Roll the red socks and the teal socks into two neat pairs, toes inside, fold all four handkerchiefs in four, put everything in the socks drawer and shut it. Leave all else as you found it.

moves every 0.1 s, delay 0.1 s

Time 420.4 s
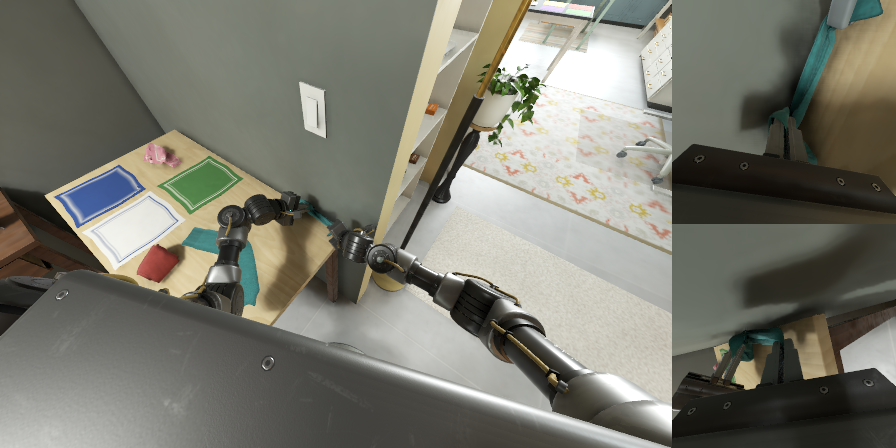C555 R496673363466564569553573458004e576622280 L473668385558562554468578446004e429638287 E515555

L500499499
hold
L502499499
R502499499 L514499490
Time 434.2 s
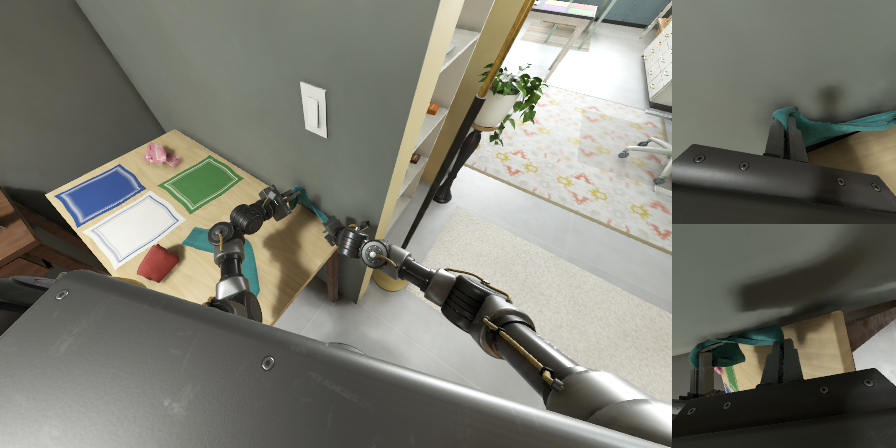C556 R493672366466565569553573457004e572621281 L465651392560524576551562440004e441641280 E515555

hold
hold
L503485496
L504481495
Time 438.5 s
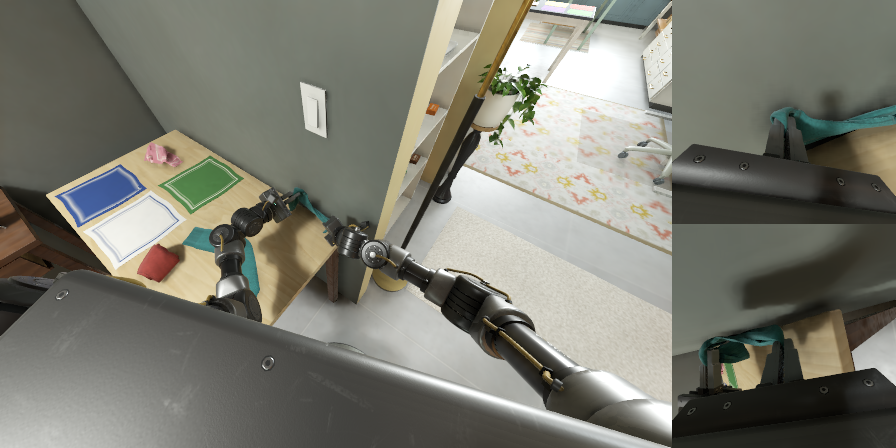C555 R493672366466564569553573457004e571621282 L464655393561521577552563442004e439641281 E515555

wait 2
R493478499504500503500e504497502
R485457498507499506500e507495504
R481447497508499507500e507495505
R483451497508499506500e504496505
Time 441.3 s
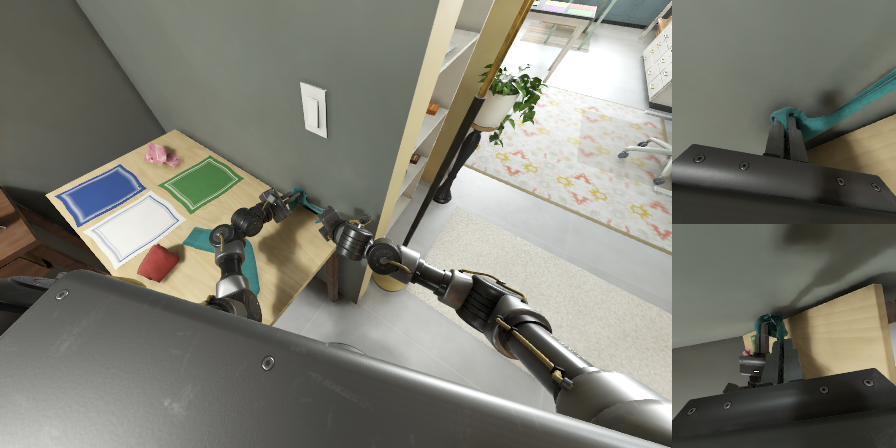C555 R488647360459552575546583468004e579620281 L464655393561521577552562442004e440641281 E515555

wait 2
R502497496
R503495494
R504495493
R504495493
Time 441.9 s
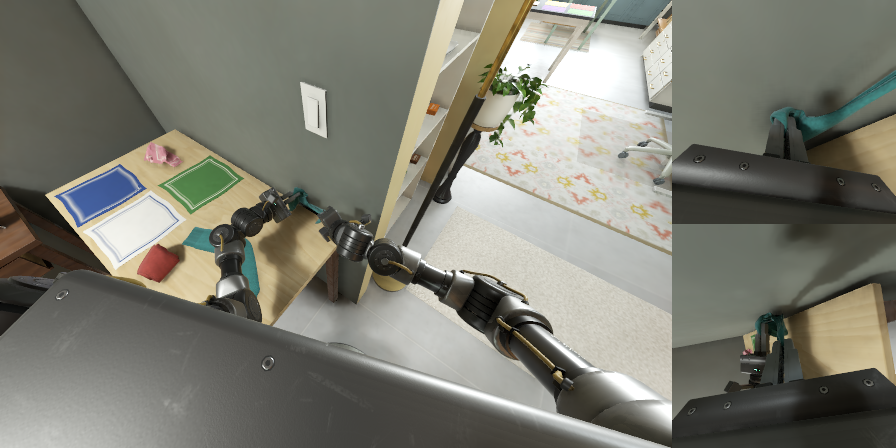C555 R488646358459552575546583468004e580620281 L464655393561521577552562442004e440641281 E515555

hold
hold
L500498498
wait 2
R503496495
R504495494
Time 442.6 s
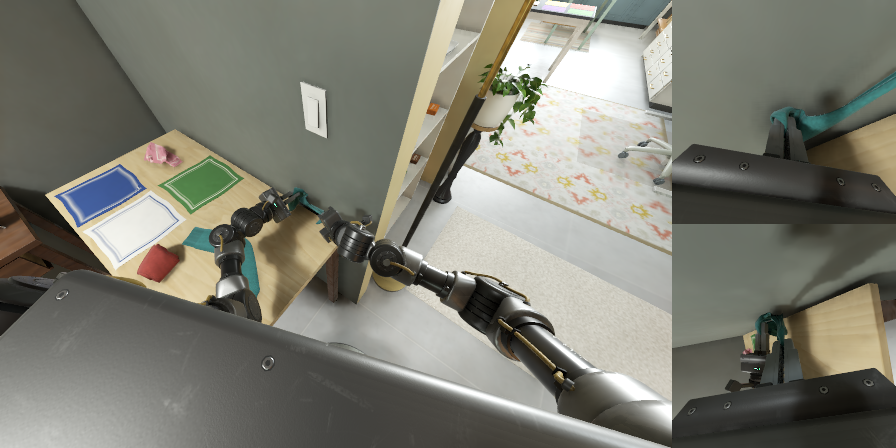C555 R489646358459552575546583468004e580621280 L464655393561521577552562442004e440641281 E515555

R504495494
R504495494
hold
hold
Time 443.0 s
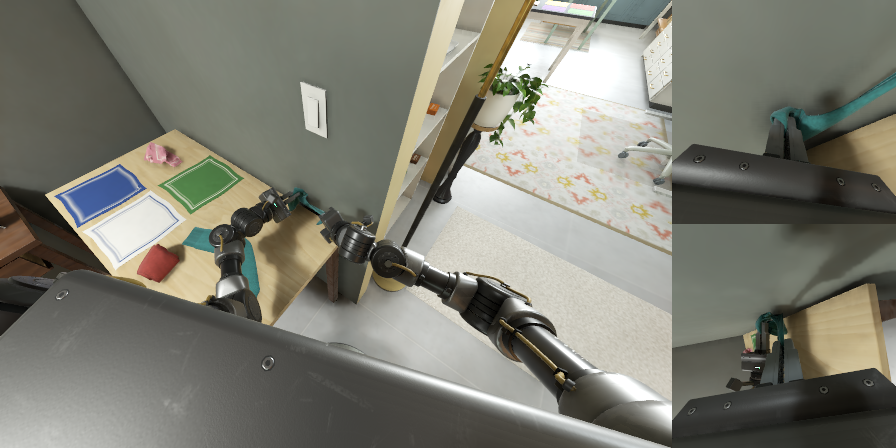C555 R489645357459552575546583468004e581621280 L464655393561521577552562442004e440641281 E515555

hold
R503495494e504498501
R504494493e505498501
R504493493
R504494492
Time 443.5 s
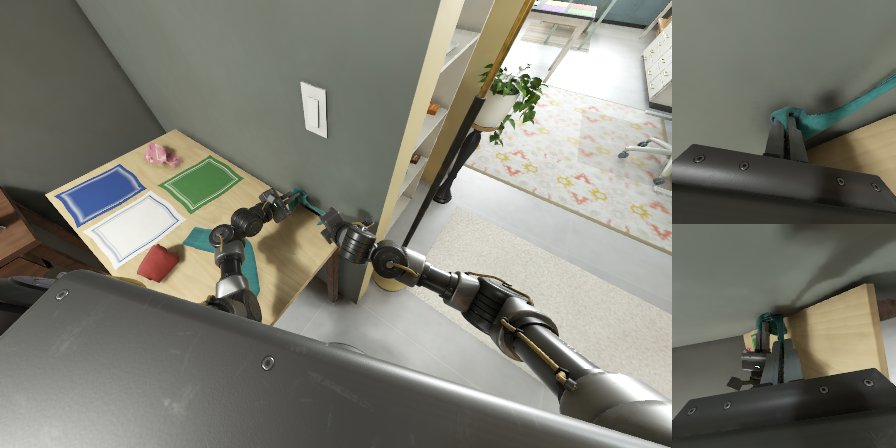C556 R490645356459552575546583468004e582620280 L464655393561521577552562442004e440641281 E515555

hold
hold
hold
R504494493
R505493491
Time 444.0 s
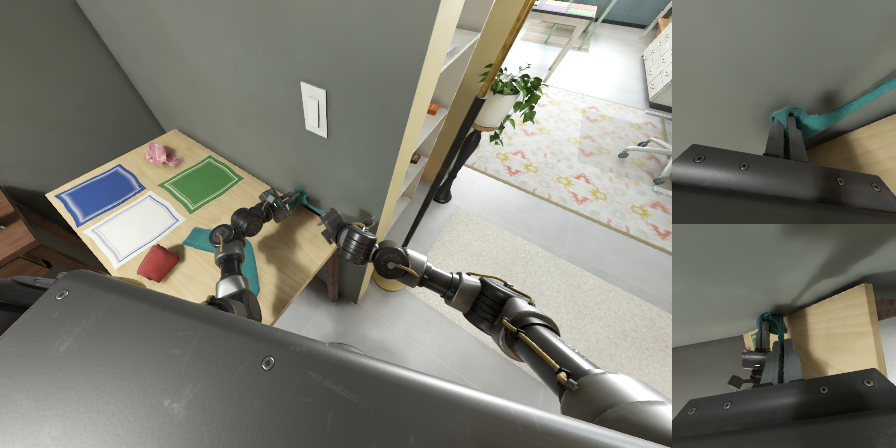C556 R490644355459552575546583468004e583620280 L464655393561521577552562442004e440641281 E515555

R506492490
R506492490
R506493491
hold
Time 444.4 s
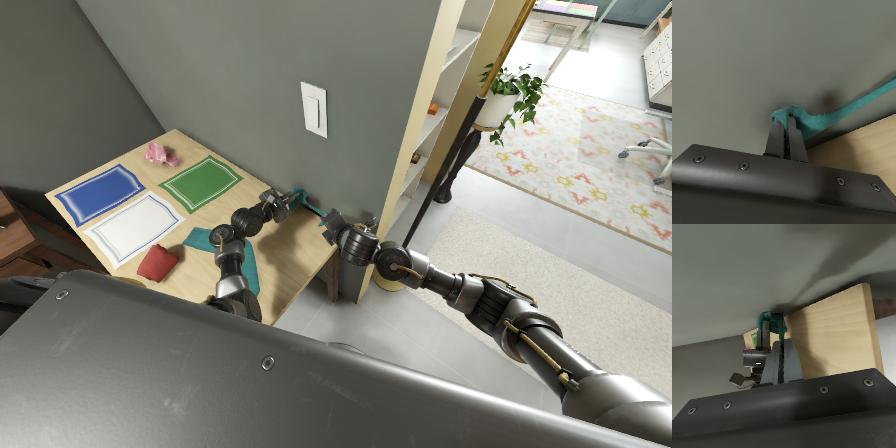C556 R491644354459552575546583468004e584621279 L464655392561521576552562442004e440641280 E515555

hold
L502497497
hold
R505493492
R506491490
R506490489
R506490488 L501496497
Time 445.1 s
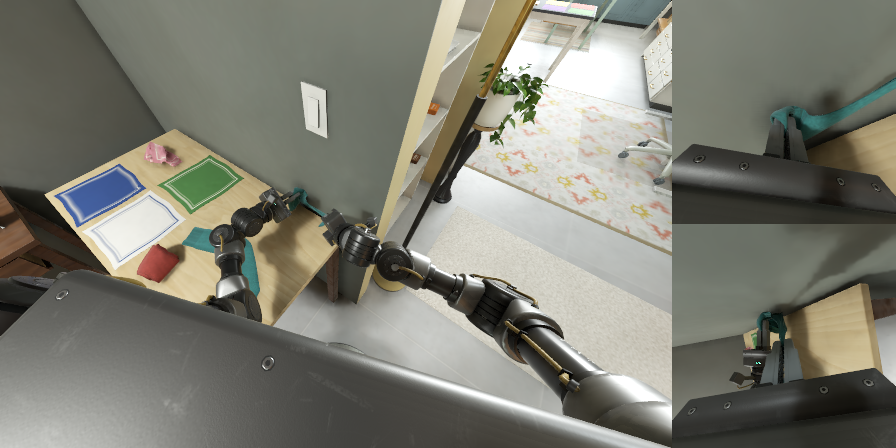C556 R491643353459552575546583468004e585621278 L464655392561521576552562442004e440641280 E515555

R506491489
R506492490
hold
hold
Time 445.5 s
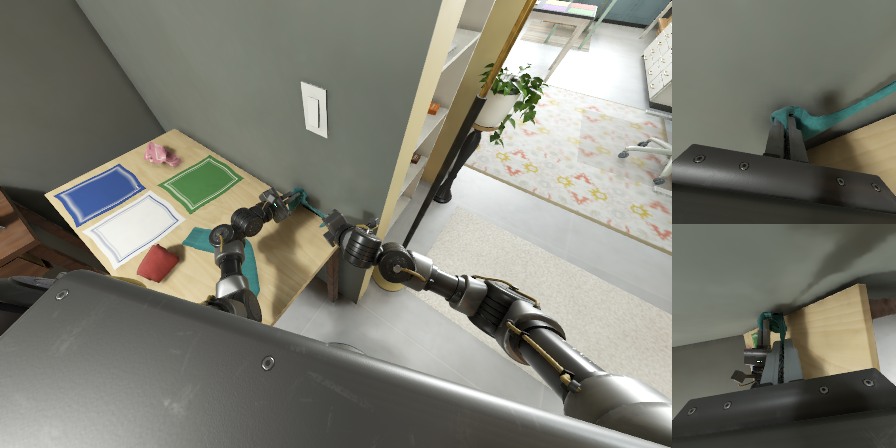C556 R492642352459552575546583468004e585621278 L464655392561521576552562442004e440641280 E515555

R501499496 L504500494502503506500
R498505502 L506504492503506512500
R496508505e493498504 L506506491504507515500
R496510507e493498504 L506506491504507515500
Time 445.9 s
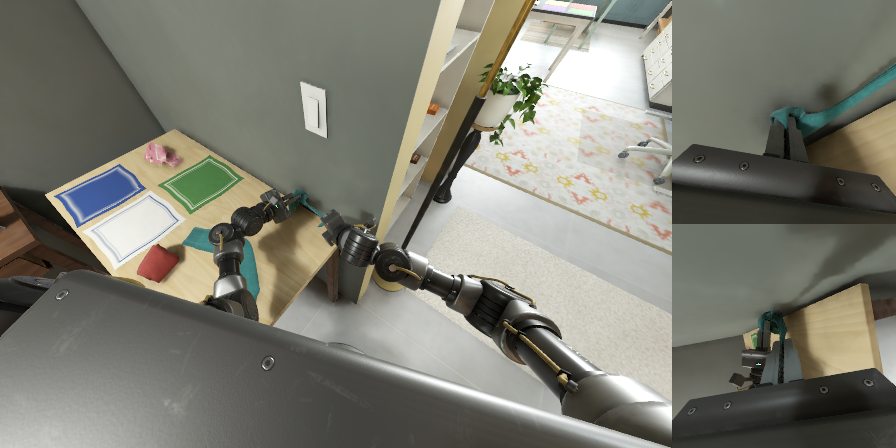C555 R490646355459552575546583468004e582621279 L465657391563527573539571441004e437641281 E515555

R495512509e491499504 L506506492504507515500
R494514510e489500503 L506507493504507515500
R493514511 L506508494504507515500
R493514511 L505508494503507514500
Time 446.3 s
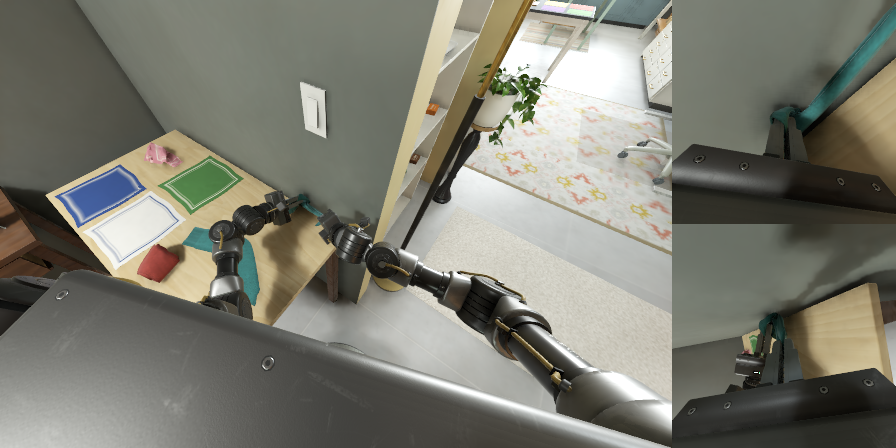C555 R487652361459552575546583468004e577621281 L467661389563537569517580442004e434641281 E515555

R492515512 L504508493503507515500
R493515512 L504507493503508515500
R496512508499500499500 L502506495503508514500
R500508503498500499500 L498505496501509514500e491497508
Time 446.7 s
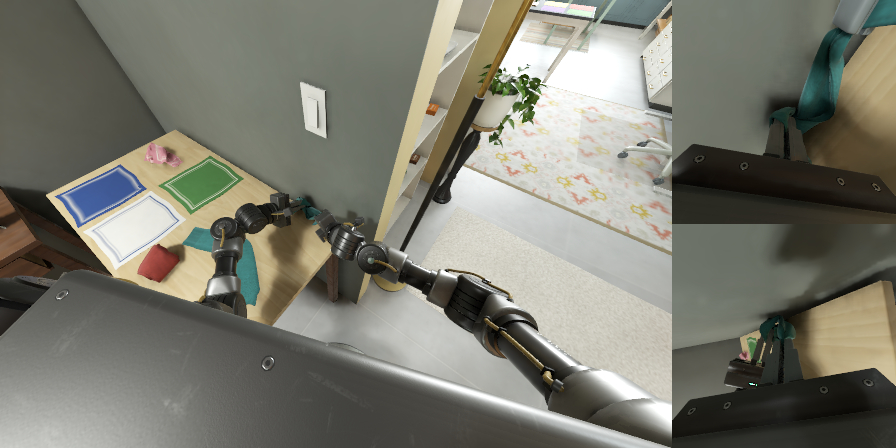C555 R484658366460552575546582468004e572621282 L469664387561547564493583445004e430641281 E515555

R502506500498500498500 L496505496500509515500e490496510
R503507500498501498500 L496505496500509515500
R503506500497501498500 L496504497501509515500
R503506500497500498500 L495504497500509515500
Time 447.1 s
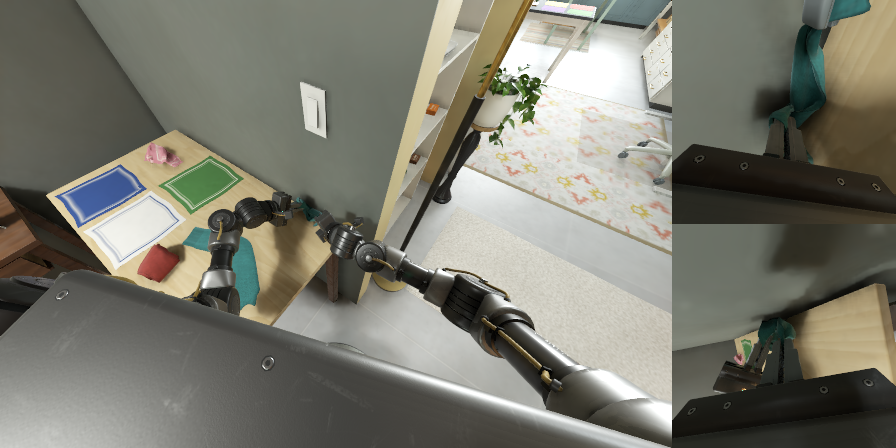C555 R485661366462556574548580464004e571621283 L467666385557559557469580448004e426639285 E515555

R503506500498500498500 L495504497500509515500
R503507500498500498500 L495505496500509515500
R502507500497500498500e498497503 L496504496500509514500
R502506500497501498500 L495504497500509514500
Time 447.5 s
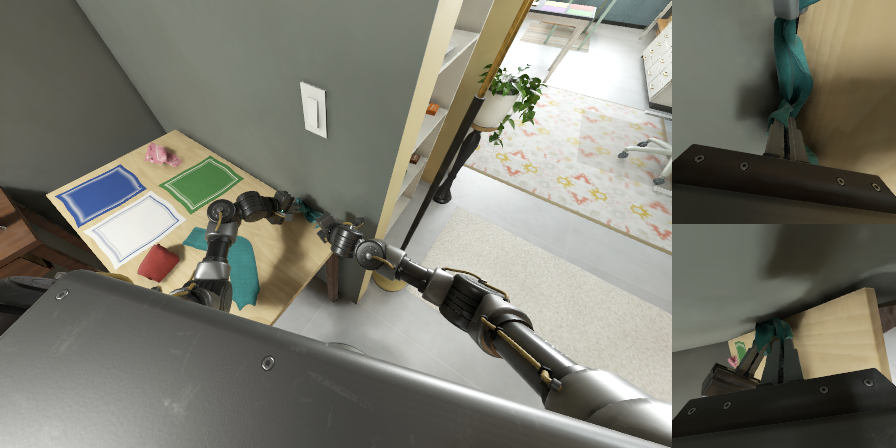C555 R486664366463559572550577461004e570620283 L465668384550571550446571454004e421636290 E515555

R502506500498501498500 L495504497500508515500
R503507500498500498500 L494505497500508515500
R503506500498500498500 L495504497501509515500e497495510
R502505500497500498500 L495504497500510514500
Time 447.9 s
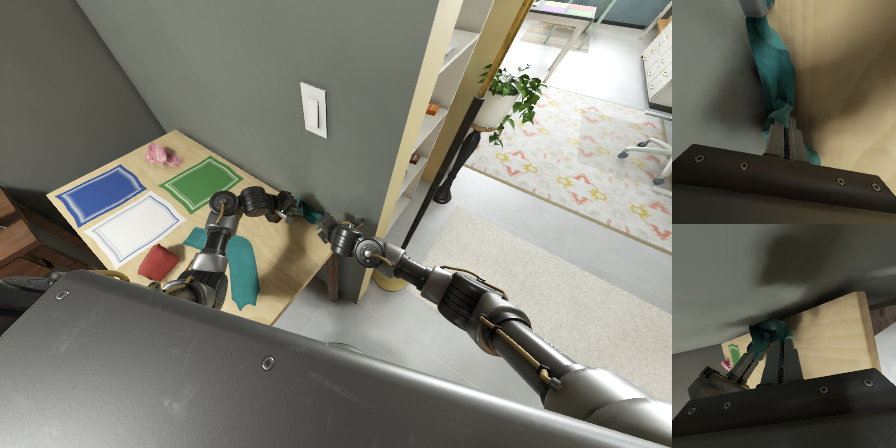C555 R487666366466563570552575459004e569620283 L462670383540580545427557462004e418634294 E515555

R499503500 L494503498500512512500
R497502501 L492502501500514511500
R496502501 L492502501500515510500
R496501501 L493501502500515510500
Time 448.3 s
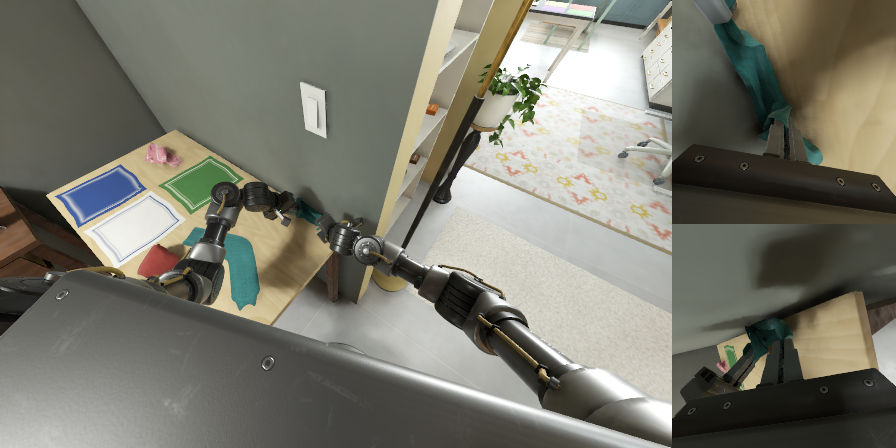C555 R487668366466564569553573457004e568620284 L460671383534585540415546476004e416631298 E515555

R496500501 L493501502500516510500e485483519
R495500501 L493501502500516510500e481480520
R495500501 L491502501500516510500e482480520
R495500500 L491502501500515509500e486480519
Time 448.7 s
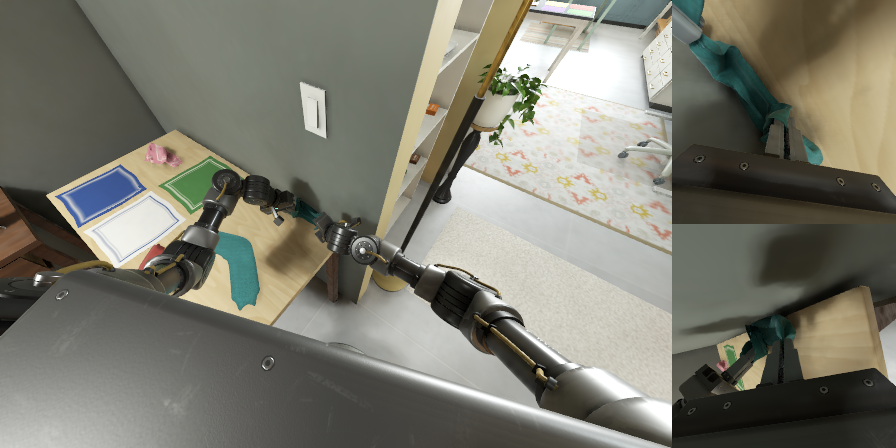C555 R484668367466564569553573457004e565620284 L456672384529590532405531499004e409622308 E515555

R496501501 L492501502500515509500e489480518
R496501501 L492501502500516510500e491480518
R496501501 L492501502500516510500e492480518
R496500501 L491501502500515510500e494480516
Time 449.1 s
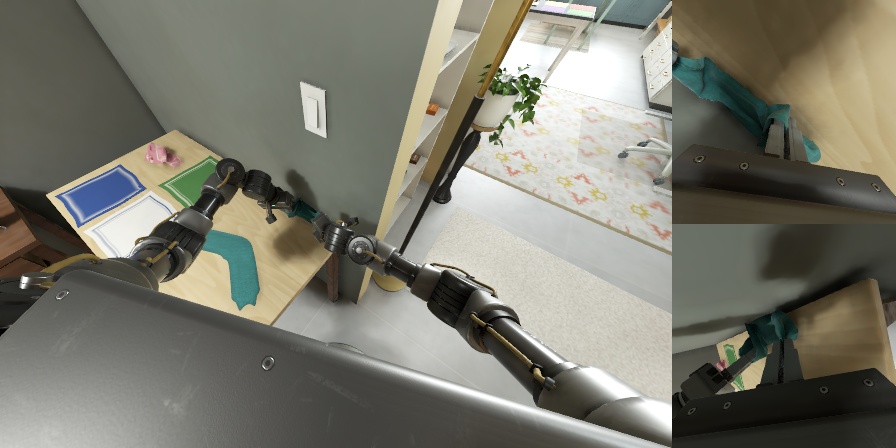C555 R483668367466564569553573457004e563619284 L453673385523594526404518520004e404614316 E515555

R496500501 L491501502500515510500e495480516
R496500501 L492501501500515509500e497483514
L494501500499510506500e498489509
hold
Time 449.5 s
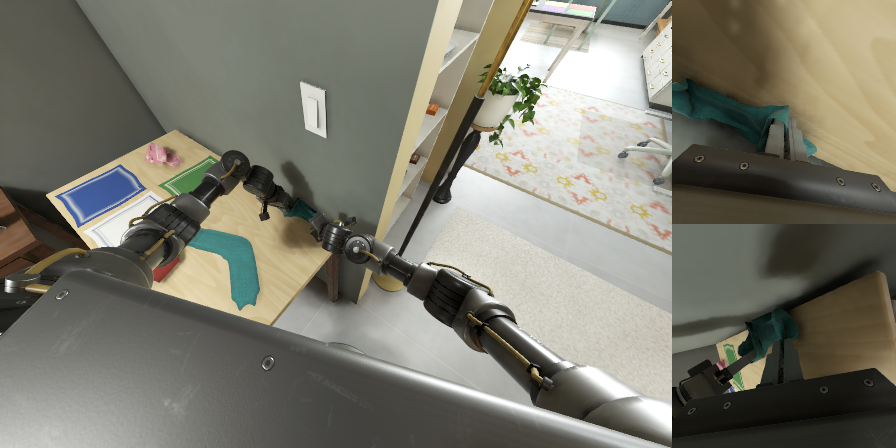C555 R481668368466564569553573457004e562619285 L450673386517596523408507538004e403608320 E515555

R500500499 L499500499
L499500499500500500500
hold
hold
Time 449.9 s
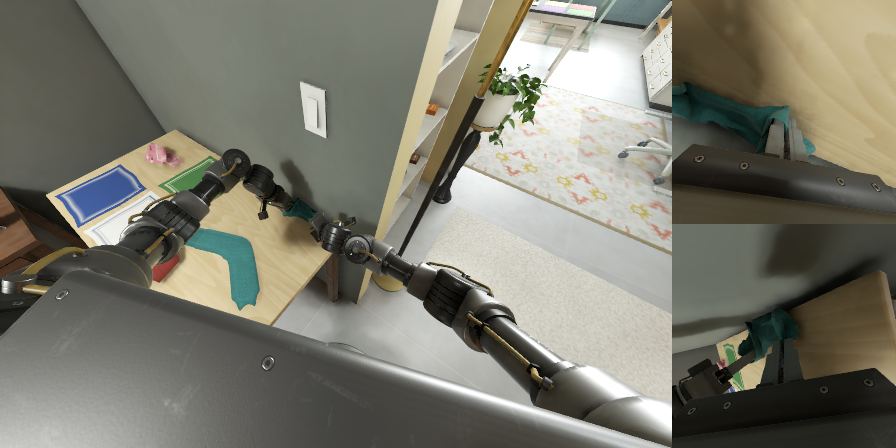C555 R481668368466564569553573457004e561619285 L450673386516596523408507539004e403607321 E515555

hold
L493500489e488499494
L487500480e478497490
L488501483e482497492
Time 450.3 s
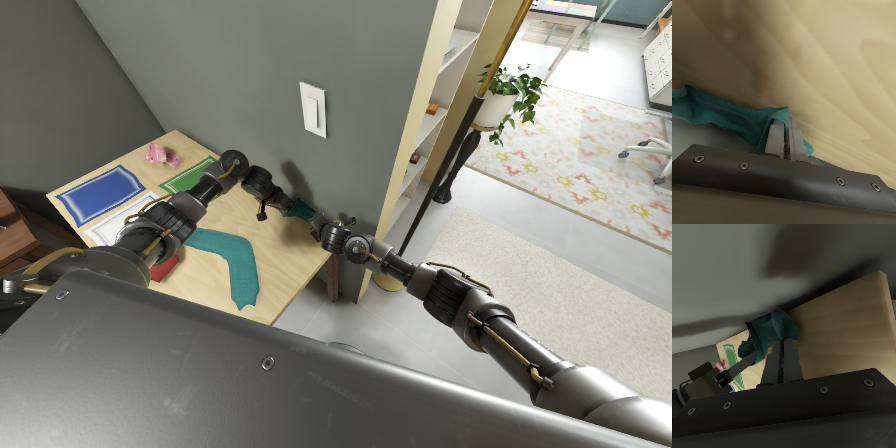C555 R481669368466564569553573457004e561619284 L448673383517596524408507538004e398606319 E515555

L492502488
hold
L494503491
hold
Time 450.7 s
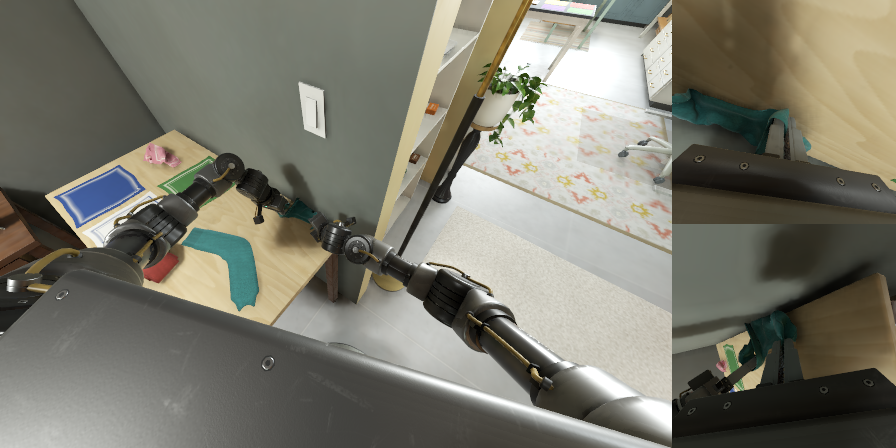C555 R481669367466564569553573457004e561619284 L447672382518595525408507538004e396606317 E515555

hold
hold
hold
L490503486e493496499
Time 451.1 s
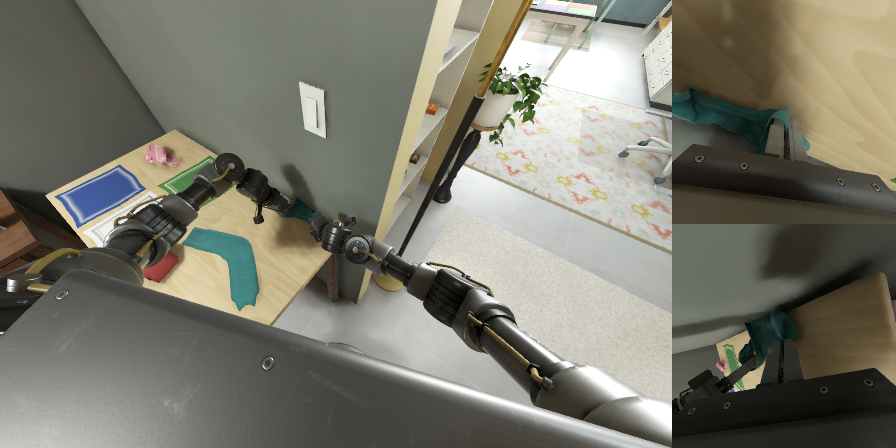C555 R481669367466564569553573457004e561619284 L447672382518595525408507538004e396606317 E515555

L487503481e487493497
L487504482e489494497
hold
hold
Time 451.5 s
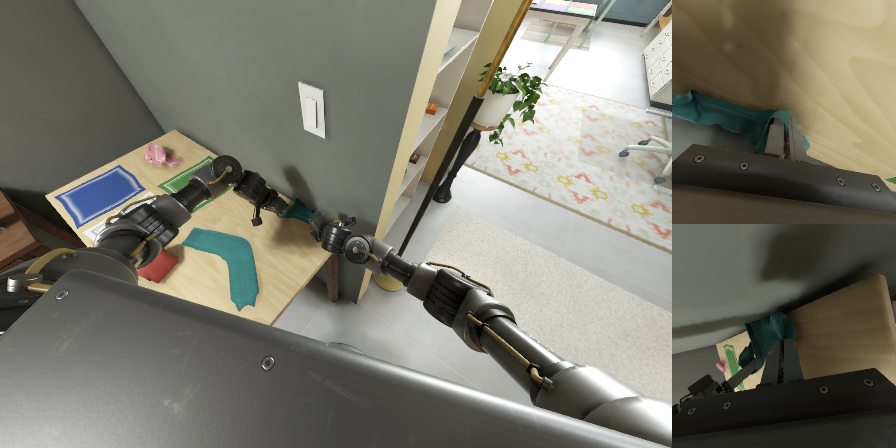C556 R481669367466564569553573457004e560619284 L446672381519595526408508537004e392604316 E515555

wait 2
L486504481
L484505478e491495498
L484505479
L485506480
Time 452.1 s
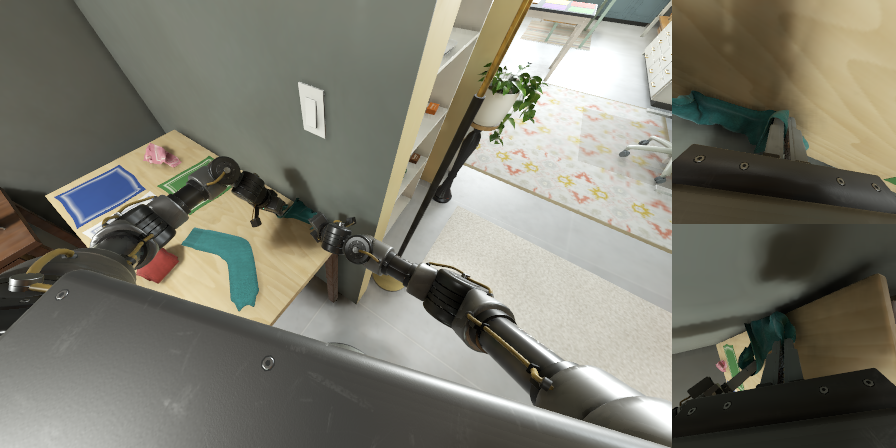C556 R481669367466564568553573457004e560619283 L445672380519594528407508537004e389603315 E515555

hold
L486506480
hold
hold
L483506477
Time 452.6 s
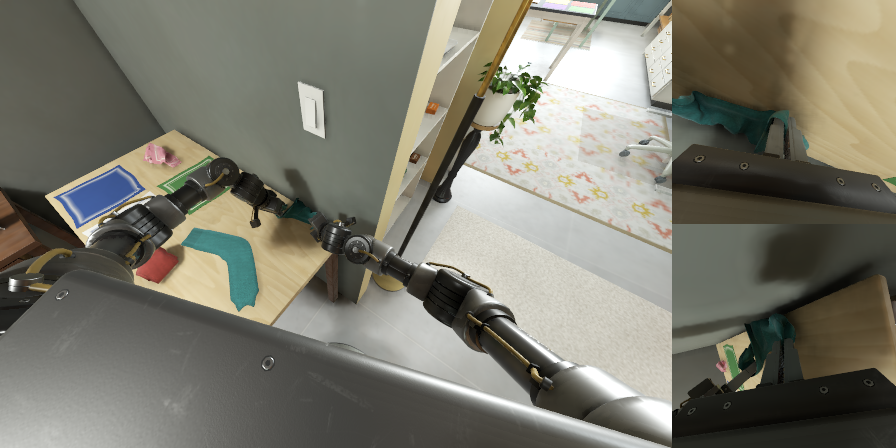C556 R481669367466564568553573457004e560619283 L445672380520594528407508537004e389603314 E515555

L481506475
L481507475
hold
L497497496501500500500 B500500500
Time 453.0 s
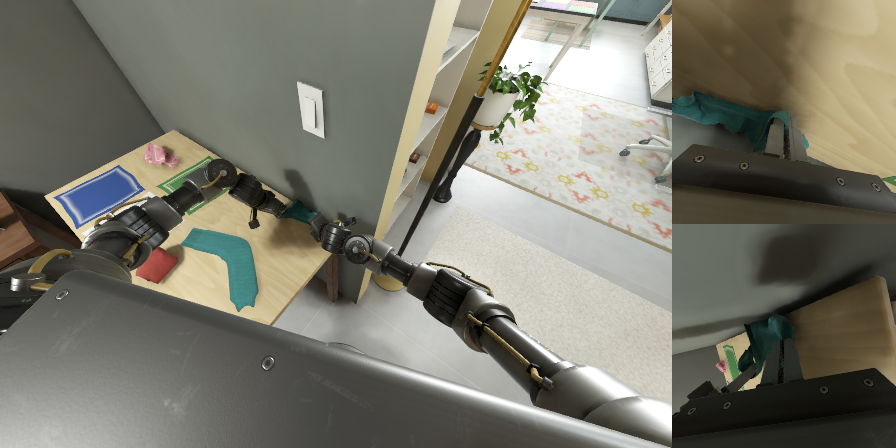C556 R480669367466564568553573457004e560619283 L444671379520594529407509536004e387603313 E515555

hold
L494499491498502501500
hold
hold
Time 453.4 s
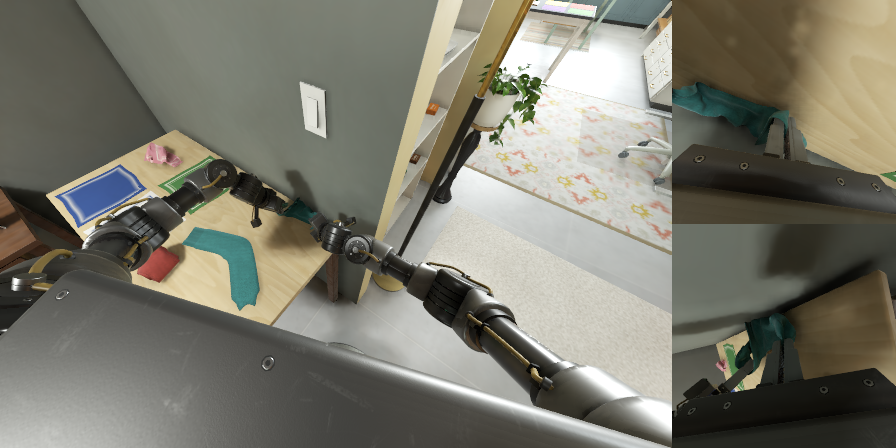C555 R481669367466564569553573457004e561619284 L446670382522592532407510536004e388604314 E515555

R500499499 L494503489
hold
R498498497 L492501489
hold
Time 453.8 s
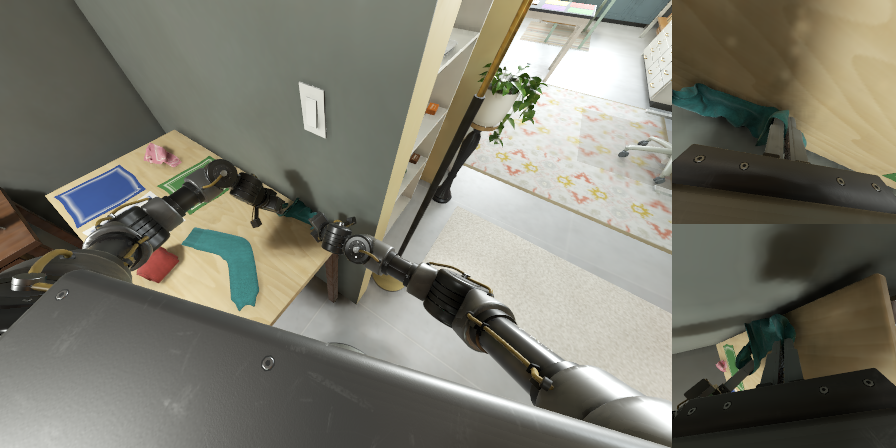C555 R481669367466564569553573457004e561619284 L446670382522592532407510536004e388604314 E515555

hold
hold
hold
hold
L499509495492503507500
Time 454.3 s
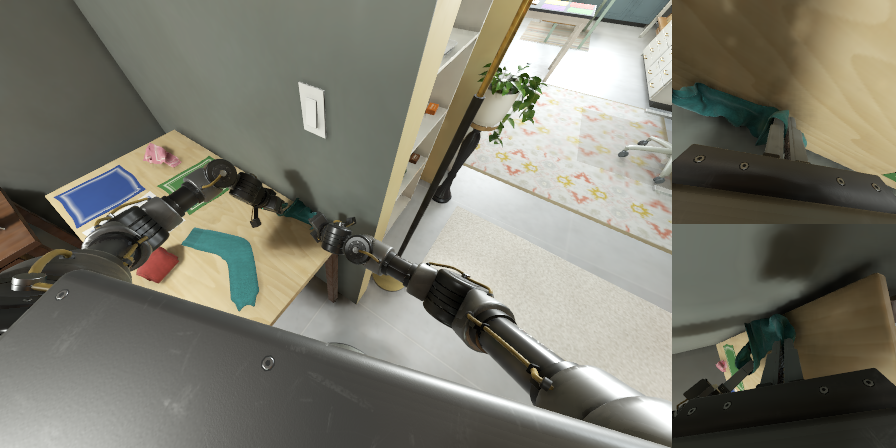C555 R481669367466564569553573457004e561619284 L446670381522592532407510536004e388604314 E515555

L505513499487504510500
R503499498 L507508497489498505500
R506500497 L507502494494491497500
R507500496 L506500492497486492500
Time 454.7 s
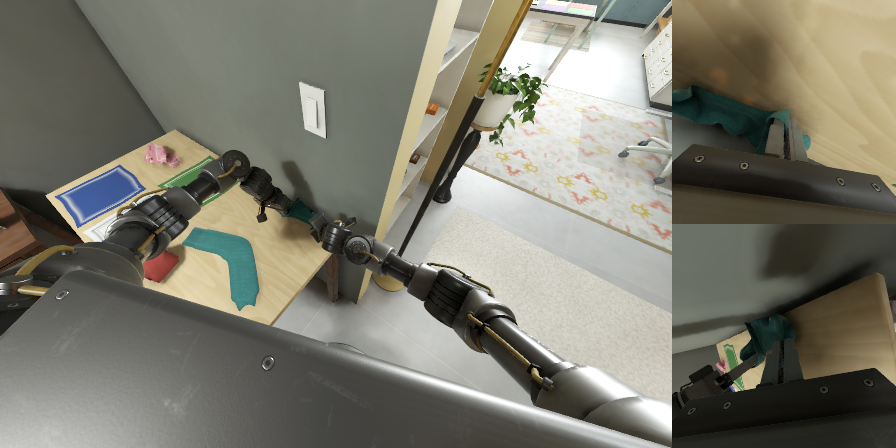C555 R482669367466564569553573457004e562619284 L449673382518596522406510531004e397603321 E515555

R507499496 L507500493498485491500
R508499497 L508500494499485490500
R509501498 L510500494499485490500
R509501497 L509499495499484490500
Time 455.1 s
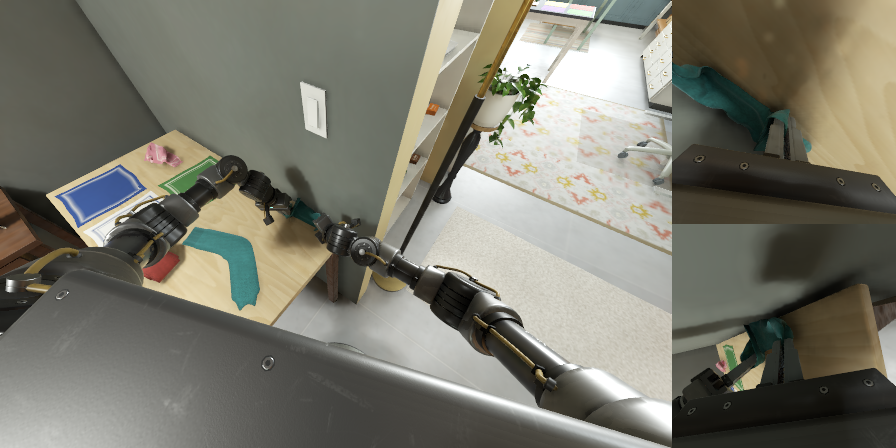C555 R485669366466564569553573457004e565620283 L452673382525594525403522513004e397606318 E515555

R507500497 L509499495499484490500
R506500497 L508499495499485490500
R507500497 L508498496499484490500
R508500497 L509498496500484490500
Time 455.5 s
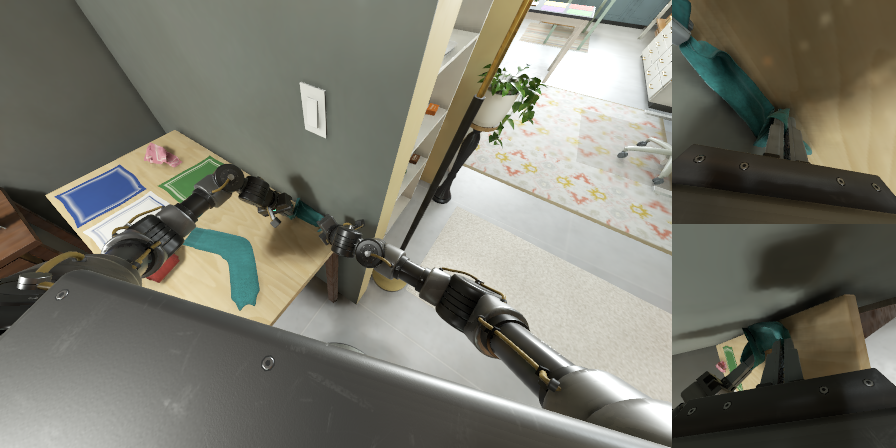C555 R489669365466564569553573457004e569621282 L456672380531590531408536488004e394611312 E515555

R508500497 L509498496500484489500
R507500496e509499500 L509498496500484489500
R507501496 L509498497499485489500
R507500498500500501500 L510498499499487488500
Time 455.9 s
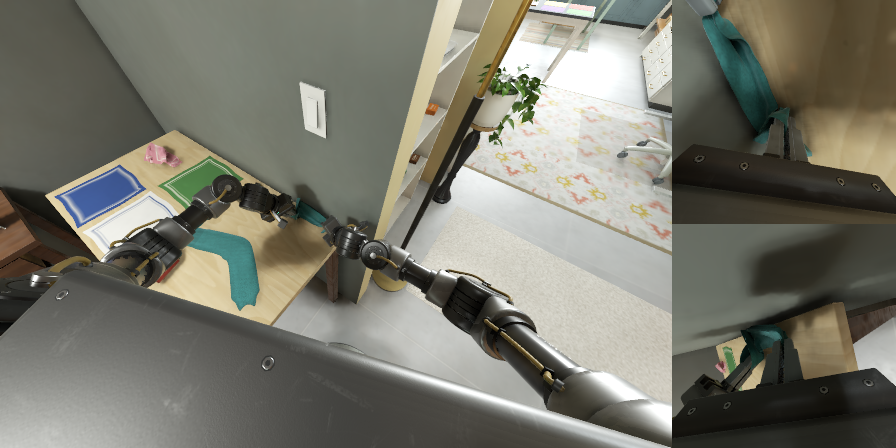C555 R492669364466564569553573457004e573621281 L460672380536585539419549469004e393615306 E515555

R507500498500499502500 L511497501499490487500
R508500498500499502500 L512496502499491486500
R508501498500499502500 L512496503498492486500
R507500498500499502500 L512497504498492485500
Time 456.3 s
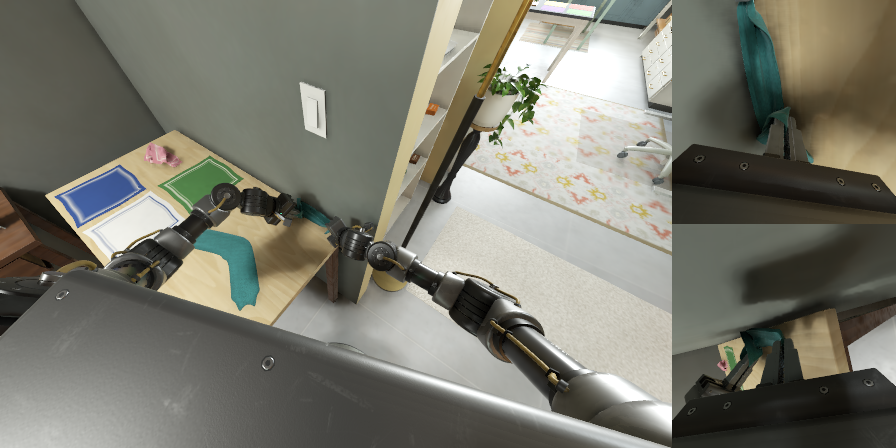C555 R495669363464563568551575458004e576622280 L464671381546578542434562458004e394619302 E515555

R507500498500499502500 L511497504499492485500
R507500498500499502500 L511496503499491486500
R507500498500499502500 L511495503499491486500
R508500498 L511496504499492486500e510513486
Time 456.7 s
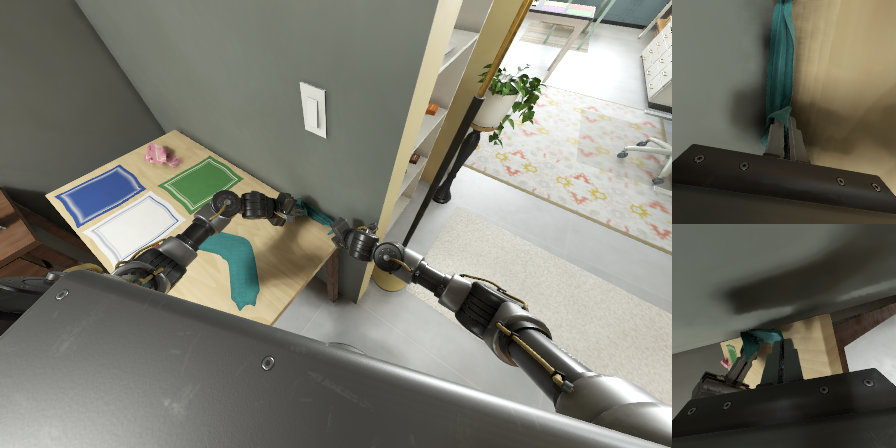C555 R498670363461562568550576459004e580623278 L469670382555569547453572450004e396623297 E515555

R508500498500500502500 L509497504499493486500e510513487
L506497502499495491500e506508491
Le501503496
hold
